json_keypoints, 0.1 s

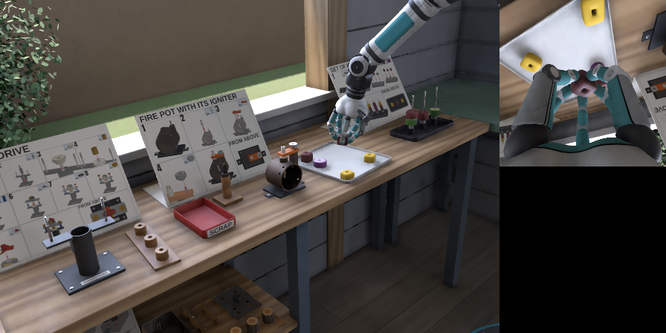R 696 -15 118, 24 0 -97, 97 1 24, 32, tips 0 -23 146, 22 -7 147, 15 20 146, -14 19 146, -22 -7 146. Base. Camera 47 1325 665, 57 -72 -40, -80 -59 -7
{"arm": {"points": [667.3, -15.2, 234.7, 671.0, -15.4, 112.0, 721.2, -15.0, 124.4], "thumb": [0.0, -22.7, 146.3], "index": [22.4, -7.4, 146.5], "middle": [14.5, 20.3, 146.4], "ring": [-14.5, 19.0, 145.8], "little": [-22.1, -6.6, 145.8]}, "base": [0.0, 0.0, 0.000]}

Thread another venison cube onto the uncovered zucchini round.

{"arm": {"points": [656.5, -65.9, 263.4, 666.0, -66.2, 142.4, 701.7, -67.7, 150.8], "thumb": [0.0, -11.6, 141.0], "index": [6.9, -1.8, 138.5], "middle": [5.5, 6.7, 139.0], "ring": [-5.7, 8.1, 139.2], "little": [-8.6, -3.3, 139.1]}, "base": [0.1, 0.0, 0.000]}
